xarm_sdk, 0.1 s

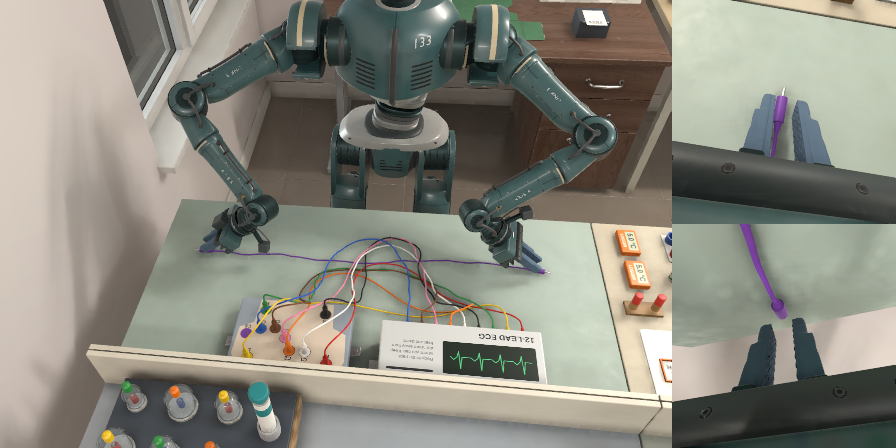R 401 -440 35, 1 -77 -64, 100 2 0, 18. L 386 364 34, 8 77 -64, 99 -11 -1, 18. Base. Camera 1301 48 1145, -66 -12 -74, -13 99 -4
right.set_servo_cartesian([401.4, -440.1, 35.0, -179.7, 50.0, 91.2])
right.set_gripper_position(136)
left.set_servo_cartesian([386.4, 364.4, 33.8, -179.4, -50.4, 83.0])
left.set_gripper_position(141)
base.move(0.0, 0.0, 0.0)

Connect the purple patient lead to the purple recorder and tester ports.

right.set_servo_cartesian([401.3, -443.5, 20.9, -179.8, 50.0, 90.9])
right.set_gripper_position(127)
left.set_servo_cartesian([386.1, 369.8, 20.5, -179.3, -50.4, 82.7])
left.set_gripper_position(128)
